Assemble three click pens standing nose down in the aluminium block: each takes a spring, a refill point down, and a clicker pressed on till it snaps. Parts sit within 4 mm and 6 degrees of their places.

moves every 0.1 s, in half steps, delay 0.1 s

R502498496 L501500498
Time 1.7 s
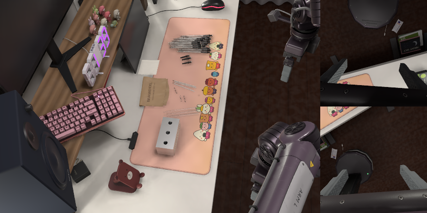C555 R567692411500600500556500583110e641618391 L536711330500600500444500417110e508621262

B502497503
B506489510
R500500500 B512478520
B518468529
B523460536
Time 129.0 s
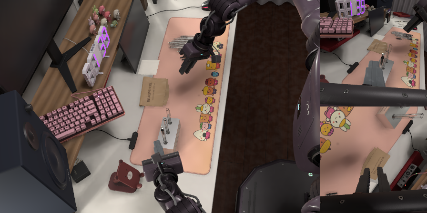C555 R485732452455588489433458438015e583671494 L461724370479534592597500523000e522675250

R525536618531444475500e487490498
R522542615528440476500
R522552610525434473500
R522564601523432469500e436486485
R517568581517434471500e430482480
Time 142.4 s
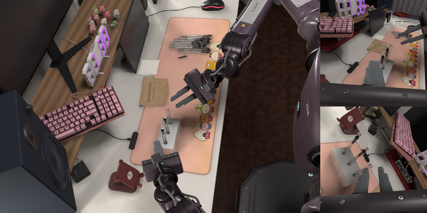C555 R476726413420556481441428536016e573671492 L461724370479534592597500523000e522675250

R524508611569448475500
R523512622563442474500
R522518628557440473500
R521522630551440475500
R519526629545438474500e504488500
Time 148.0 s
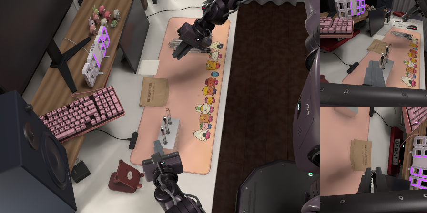C555 R476719450427566483432428511009e595674495 L461724370479534592597500523000e522675250

R480488398430544523500e471498499
R482494399428538522500e460498500
R482496403426532521500e444512500
R484502413425526520500e433524495
R486504423425522520500
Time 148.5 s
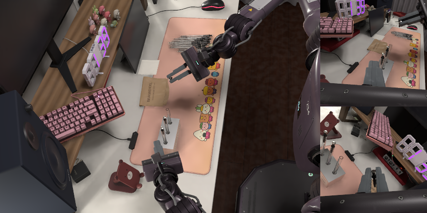C555 R470717420408532478464455582009e583676494 L461724370479534591597500523000e522675250

R487506437428518517500
R491510448435514516500
R493514461453508512500
R497518471474504507500
R500512482489500503500
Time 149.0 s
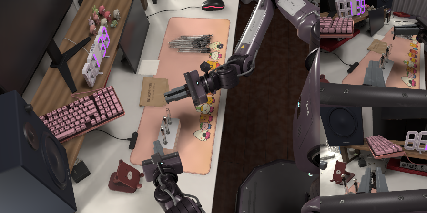C555 R468719407403510478477498597009e565689489 L461724370479534592597500523000e522675250

hold
R501500498
R500500500502500501500e488494496
Re490494497
hold
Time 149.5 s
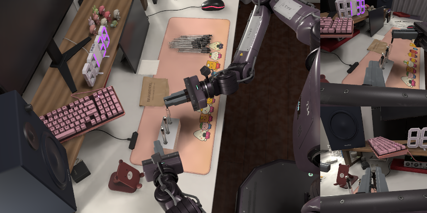C555 R467721406403509478477500597009e563689488 L461724370479534592597500523000e523675250

R504500500
hold
R503502499
R502506501499500502500
R502510501
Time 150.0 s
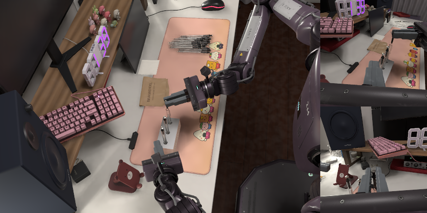C555 R468721406403508477477500597009e563689488 L461724370479534592597500523000e523676250

R502510501
R502508501
R502508501
R503506499
hold
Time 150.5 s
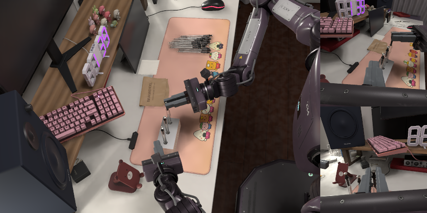C555 R467724406403508477477500597009e563691487 L461724370479534592597500523000e522676250

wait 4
R502498501
hold
hold
R504508502
R504518502
R503520499
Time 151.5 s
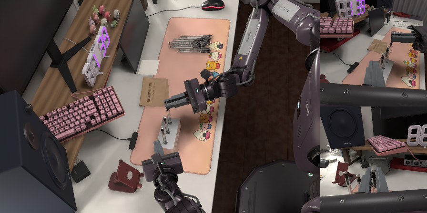C555 R468726406403508477477500597009e562692487 L461724370479534592597500523000e522676250

R503518499
R504518500501500498500
R504516502502500496500
R504518502501500494500
R504524500
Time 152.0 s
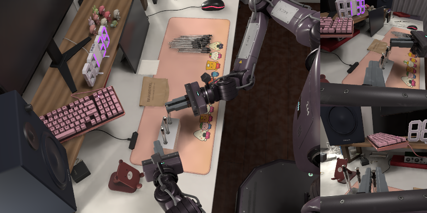C555 R468729406403508477477500597009e562694486 L461724370479534592597500523000e522675250

R504526502
R504522502
R504514502
R504504502503500495500
R502496501501500498500e497490501
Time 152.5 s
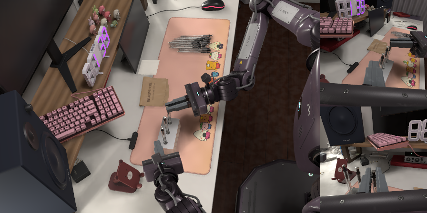C555 R468729406403509477477500597009e562694486 L461724370479534592597500523000e522676250

R502488501499502502500
R502486501
hold
hold
hold
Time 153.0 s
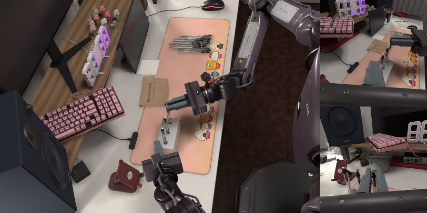C555 R468728406403508478478500598009e562693486 L461724370479534592597500523000e522675250

R502504501
R503508499500498500510
R503506499
R502502501
hold
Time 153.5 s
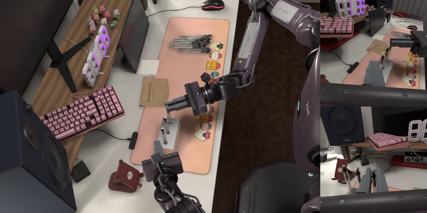C555 R468729406403508477477500597009e562693486 L461724370479534592597500523000e522675250

hold
hold
R506498501 L504496497500500500540
R529492506 L508490480500500500540
R553484511500502500540 L512484459500500500540
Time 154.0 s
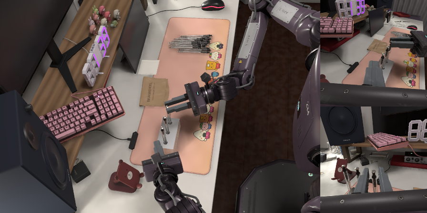C555 R468729406403508477477500597019e564693487 L461724369479534592597500523000e524675249

R573470515502500501540 L513480453500500500540
R581460517499500502527 L512482459500500500540
R566460516499500502500e557476520 L507490477500500500540
R544466511 L503496495500500500535
R521480506
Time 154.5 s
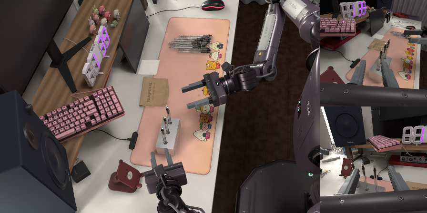C555 R487720410403508477477500597060e579689493 L464720360478534591597500523046e532676244

hold
R503498499
L503500499
hold
hold
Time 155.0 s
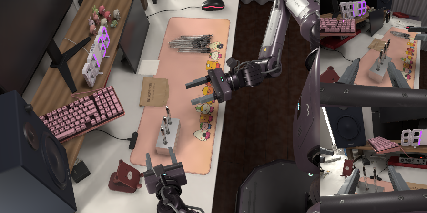C555 R488719411403508477477500597060e580688493 L463720360478534591597500523060e532676244

hold
hold
hold
hold
hold
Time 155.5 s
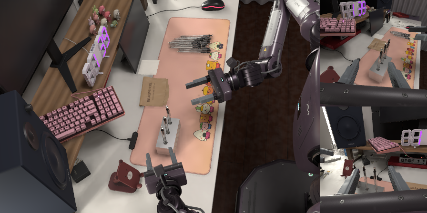C555 R488719411403508477477500597060e580688493 L463720360478534591597500523060e532676244

done
